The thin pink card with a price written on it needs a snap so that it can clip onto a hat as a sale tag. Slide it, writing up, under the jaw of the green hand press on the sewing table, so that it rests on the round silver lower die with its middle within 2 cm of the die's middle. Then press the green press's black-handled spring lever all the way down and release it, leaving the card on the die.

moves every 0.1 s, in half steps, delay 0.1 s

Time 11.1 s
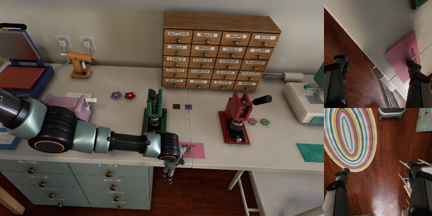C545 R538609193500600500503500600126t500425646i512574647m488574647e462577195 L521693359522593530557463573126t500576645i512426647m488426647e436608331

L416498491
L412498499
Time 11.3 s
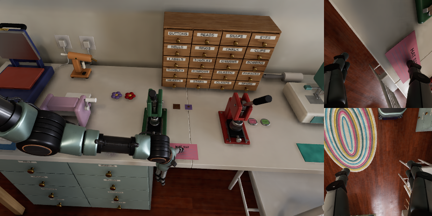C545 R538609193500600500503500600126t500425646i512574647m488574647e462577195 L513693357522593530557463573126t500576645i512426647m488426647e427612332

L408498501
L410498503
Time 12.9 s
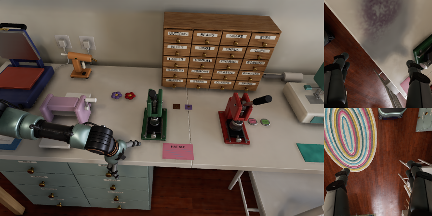C545 R538609193500600500503500600126t500425646i512574647m488574647e462577195 L471688360522593530557463573126t500575645i512426647m488426647e381613347

L500500500
hold
hold
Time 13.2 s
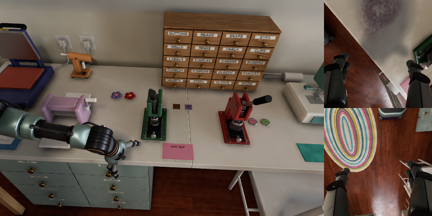C545 R538609193500600500503500600126t500425646i512574647m488574647e462577195 L471688360522593530557463573126t500575645i512426647m488426647e381613347

hold
L498488501496492501500t500491500i500509500m500509500
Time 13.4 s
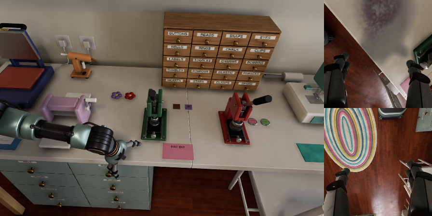C545 R538609193500600500503500600126t500425646i512574647m488574647e462577195 L471688360522593530557463573126t500575645i512426647m488426647e381613347

L499480506490484503500t500488500i500512500m500512500
L500470510484476505500t500489500i500511500m500511500
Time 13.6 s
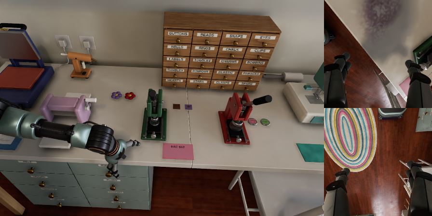C545 R538609193500600500503500600126t500425646i512574647m488574647e462577195 L471687360521594529554465576121t500570646i512432647m488432647e381613347

L500466513480470507500t500492500i500511500m500511500
L499462516480466507500t500493500i500511500m500511500
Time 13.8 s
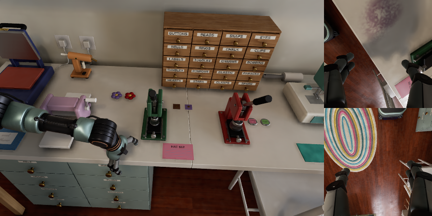C545 R538609193500600500503500600126t500425646i512574647m488574647e462577195 L471684362516596525548470583107t500563646i512439647m488439647e383612351

L499464518479466506500t500494500i500511500m500511500
L500470523479466506500t500494500i500504500m500504500
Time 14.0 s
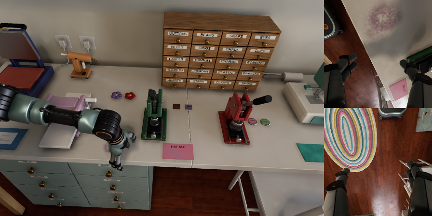C545 R538609193500600500503500600126t500425646i512574647m488574647e462577195 L471680363511597520538477590095t500559646i512446647m488446647e386609356

L497476530479466508500t500493500i500504500m500504500
L496486535479468508500t500499500i500502500m500502500
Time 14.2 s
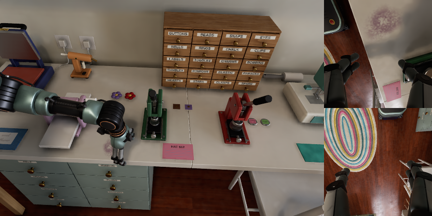C545 R538609193500600500503500600126t500425646i512574647m488574647e462577195 L471678365508599515530483594090t500556646i512449647m488449647e388606362

L499492541479468506500t500491501i500512500m500512500
L496496538482472506500t500497500i500501500m500501500
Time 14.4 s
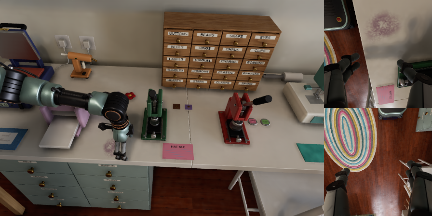C545 R538609193500600500503500600126t500425646i512574647m488574647e462577195 L471677369503600507516493598085t500553646i512451647m488451647e391603367

L496496531486478505500t500496500i500503500m500503500
L498496517t500501499i500496500m500496500
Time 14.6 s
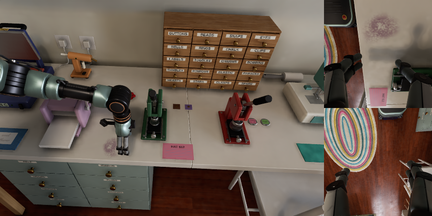C545 R538609193500600500503500600126t500425646i512574647m488574647e462577195 L471677373500600501507499600077t500549646i512455647m488455647e393599370

L498498504497496500500
hold
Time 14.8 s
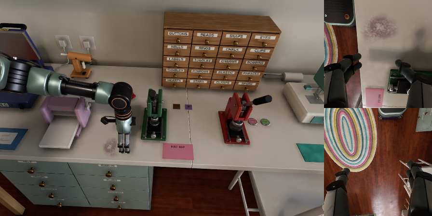C545 R538609193500600500503500600126t500425646i512574647m488574647e462577195 L471677375500600499504501600078t500549646i512454647m488454647e394598372

hold
hold
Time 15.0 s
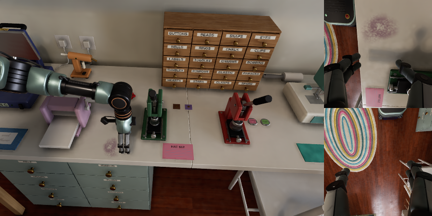C545 R538609193500600500503500600126t500425646i512574647m488574647e462577195 L471677374500600498503502600080t500550646i512452647m488452647e394598372

hold
L514498492510502500500t500508500i500491500m500491500
L532500483520506500500t500517500i500483500m500483500
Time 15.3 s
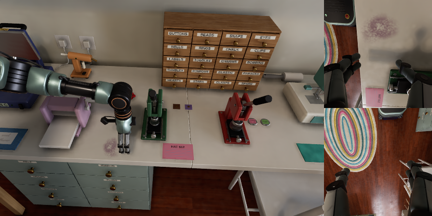C545 R538609193500600500503500600126t500425646i512574647m488574647e462577195 L471677375500600499503501600081t500550646i512452647m488452647e394598372

L551500471529508498500t500523500i500476500m500476500
L562502466534508499500t500516500i500483499m500483499
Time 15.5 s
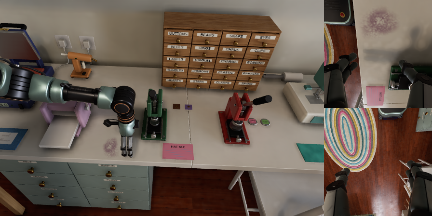C545 R537609193500600500503500600126t500425646i512574647m488574647e462577195 L475677373500600507506493600105t500562646i512440648m488440648e396602368

L568502464536508498500t500507500i500491499m500491499
L569504465533510498500t500504499
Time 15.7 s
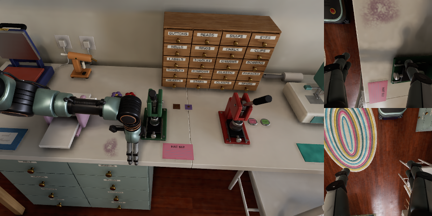C545 R538609193500600500503500600126t500425646i512574647m488574647e462577195 L482678370501598519508481598126t500573646i512428647m488428647e401608359

L568506467529510498500t500502500
L569512465523510498500
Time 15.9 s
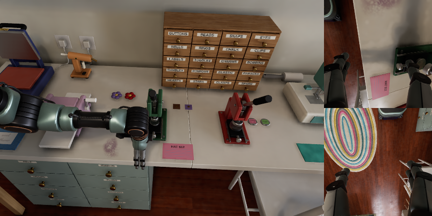C545 R538609193500600500503500600126t500425646i512574647m488574647e462577195 L489678366503596529512471595126t500575646i512426647m488426647e406613349

L568516467516510498500
L569520468510510497500
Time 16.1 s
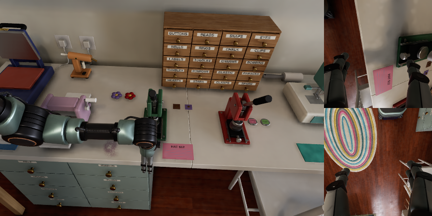C545 R538609193500600500503500600126t500425646i512574647m488574647e462577195 L496680363505593536515464592126t500575646i512426647m488426647e413615340

L570522470503510498500
L572526469499510498500
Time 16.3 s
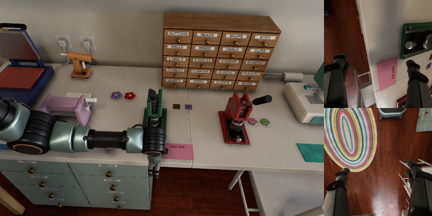C545 R538609193500600500503500600126t500425646i512574647m488574647e462577195 L504682360506592538518461590126t500575646i512426647m488426647e419615334

L566530471497510500500
L555532473497508500500
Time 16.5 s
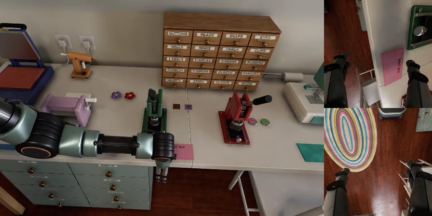C545 R538609193500600500503500600126t500425646i512574647m488574647e462577195 L511685357507592537521462590126t500575646i512426647m488426647e427612330

L532532483
L512530493499502498500
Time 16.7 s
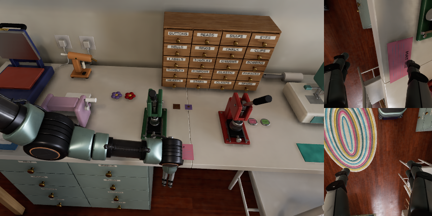C545 R538609193500600500503500600126t500425646i512574647m488574647e462577195 L517689354508593536523463590126t500575646i512426647m488426647e435609327

L497524500
L496514501
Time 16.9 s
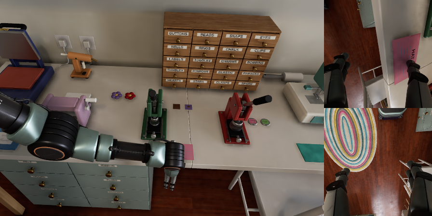C545 R538609193500600500503500600126t500425646i512574647m488574647e462577195 L518692354508593536524463590126t500575646i512426647m488426647e438607326

hold
Lt500498500
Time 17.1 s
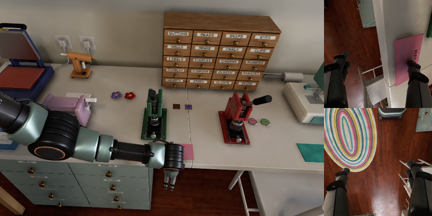C545 R537609193500600500503500600126t500425646i512574647m488574647e462577195 L517693354509593537523462590126t500577645i512426647m488426647e439607326

hold
hold
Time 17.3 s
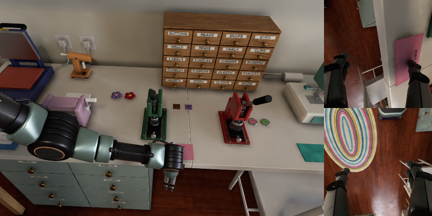C545 R537609192500600500503500600126t500425646i512574647m488574647e462577195 L517693354509593537523462590126t500577645i512426647m488426647e439606326

L481500502t500497501
L464500502t500496501
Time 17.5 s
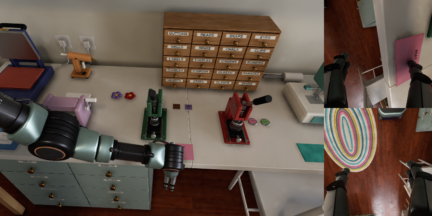C545 R538609193500600500503500600126t500425646i512574647m488574647e462577195 L517693354509593537523462590126t500577644i512426647m488426647e439606326

L444502502
L431502502t500496502
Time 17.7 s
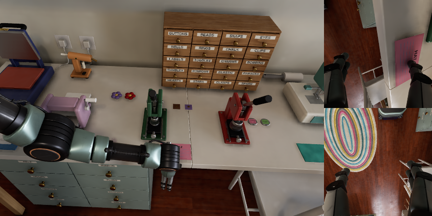C545 R538609192500600500503500600126t500425646i512574647m488574647e462577195 L514693354509593537523462590126t500576644i512426647m488426647e435609326

L421502502t500496502
R497498500 L416502501
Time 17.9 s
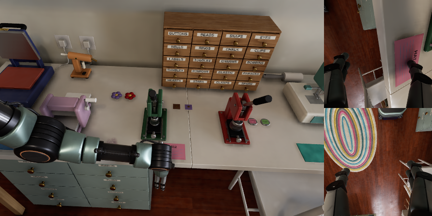C545 R538609192500600500503500600126t500425646i512574647m488574647e462577195 L507693354509593537524462589126t500577644i512426647m488426647e428613327

L414502502t500495502
L417502503
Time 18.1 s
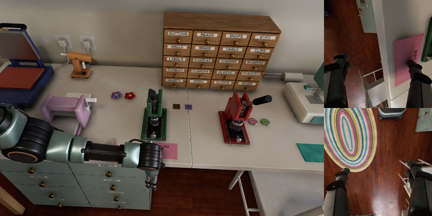C545 R537609192500600500503500600126t500425646i512574647m488574647e462577195 L499693354510592537524462589126t500576645i512426647m488426647e419616329

L415502507t500495502
L419502509
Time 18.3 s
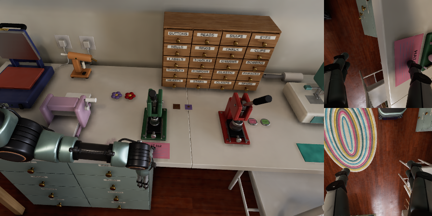C545 R538609192500600500503500600126t500425646i512574647m488574647e462577195 L491693355510592537524462589126t500576645i512426647m488426647e410618330

L429502509t500495503
L440498507
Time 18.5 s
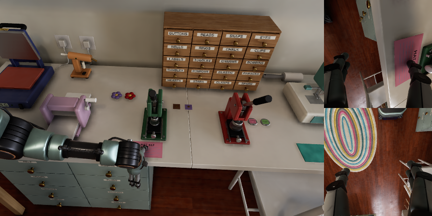C545 R538609192500600500503500600126t500425646i512574647m488574647e462577195 L483693356510592537524462589126t500576645i512426647m488426647e403619332

L465482504
L483466500t500495502
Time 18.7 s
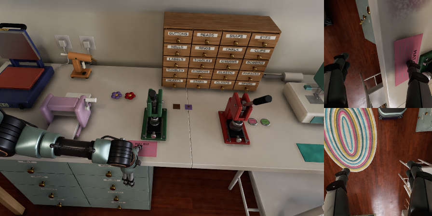C545 R537609192500600500503500600126t500425646i512574647m488574647e462577195 L480693357510592537524462589126t500575646i512426647m488426647e397619334

L496470501t500498500
Lt500502499
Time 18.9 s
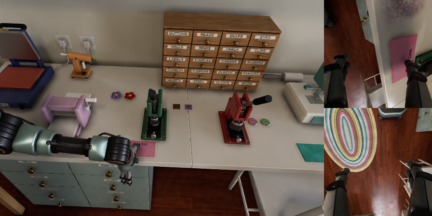C545 R538609193500600500503500600126t500425646i512574647m488574647e462577195 L478689357509593536523462590126t500571648i512426647m488426647e394618336

L497496500500500500500t500504498
hold
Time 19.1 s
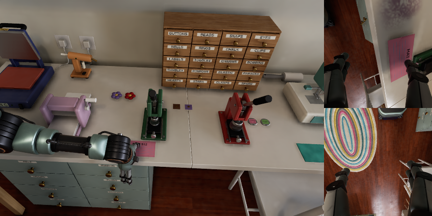C545 R538609193500600500503500600126t500425646i512574647m488574647e463577195 L478689357509593536523463590126t500572647i512426647m488426647e394618336

hold
L495484506491496502500t500497500i500504500m500504500
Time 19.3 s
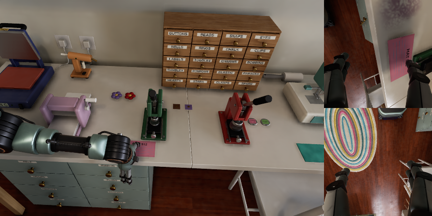C545 R538609193500600500503500600126t500425646i512574647m488574647e462577195 L478689357509593536523463590126t500574646i512426647m488426647e394618336

L494470515481490502500t500488500i500512500m500512500
L492454526474484502500i500512500m500512500
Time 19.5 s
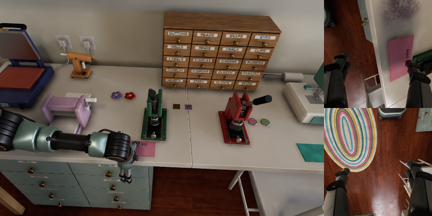C545 R538609192500600500503500600126t500425646i512574647m488574647e462577195 L477687358508594533522466591126t500572646i512429647m488429647e394618338

L487450532468482504500t500490499i500511499m500511499
L479456548464482505500t500493500i500511500m500511500
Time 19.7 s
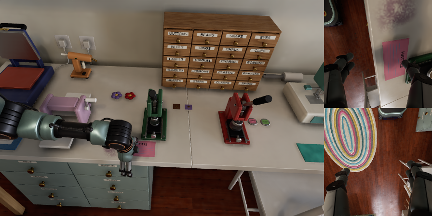C545 R538609192500600500503500600126t500425646i512574647m488574647e462577195 L477682360505597524516475595108t500563646i512438647m488438647e394615345

L473472560466482505500t500494500i500511500m500511500
L473484563471484504500t500495500i500505500m500505500
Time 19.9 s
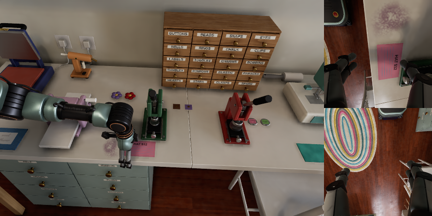C545 R538609193500600500503500600126t500425646i512574647m488574647e462577195 L474679365502599512511488599097t500559646i512445647m488445647e394609357

L478490557477488502500t500494500i500505500m500505500
L485496534486492501500t500495500i500500499m500500499
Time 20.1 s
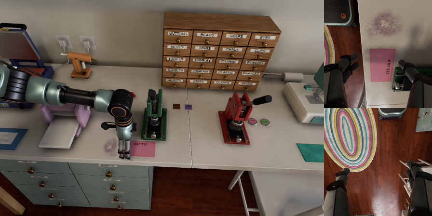C545 R538609193500600500503500600126t500425646i512574647m488574647e462577195 L472677372500600503506497600090t500556646i512449647m488449647e394602367

Lt500495501i500508500m500508500
Lt500500499i500502500m500502500
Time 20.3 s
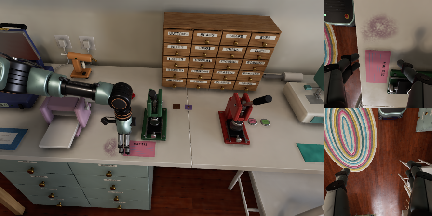C545 R538609193500600500503500600126t500425646i512574647m488574647e462577195 L471677375500600498503502600085t500553646i512450646m488450646e394598371

Lt500499499i500503500m500503500
Lt500486499i500509500m500509500
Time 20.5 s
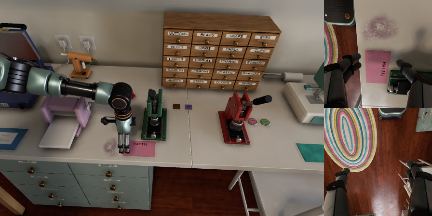C545 R538609193500600500503500600126t500425646i512574647m488574647e462577195 L471677375500600498503502600081t500552646i512453646m488453646e394598372

Lt500498500i500498500m500498500
L499508498t500501500
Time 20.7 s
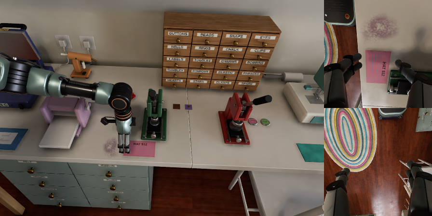C545 R538609193500600500503500600126t500425646i512574647m488574647e462577195 L471677375500600498503502600076t500549645i512455646m488455646e394598372

L499526496
L501536494
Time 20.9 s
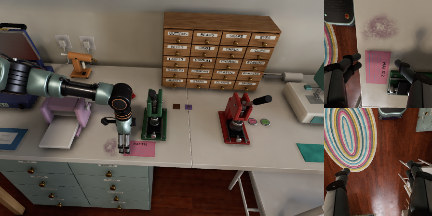C545 R538609193500600500503500600126t500425646i512574647m488574647e462577195 L471679375500600498503502600078t500548646i512453647m488453647e394599371

L501532494
L500526497
